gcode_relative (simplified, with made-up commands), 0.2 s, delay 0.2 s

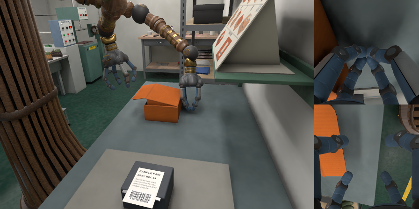R 432 83 151, 21 -2 -98, -62 77 -15, 99, tips 0 -59 179, 60 0 179, 0 59 178, -60 0 179. L 797 58 28, 3 -38 -92, 77 60 -22, 7, tips 0 13 180, 12 0 179, 0 -13 179, -13 0 179. Base. Camera 757 -877 500, -13 89 -44, 99 13 -4

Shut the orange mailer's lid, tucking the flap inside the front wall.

T1 G91 G1 X4.1 Y-2.1 Z-37.7 A0.0 B0.0 C0.5 S98.9
T2 G91 G1 X0.0 Y2.1 Z-0.1 A-0.1 B0.1 C0.5 S4.2
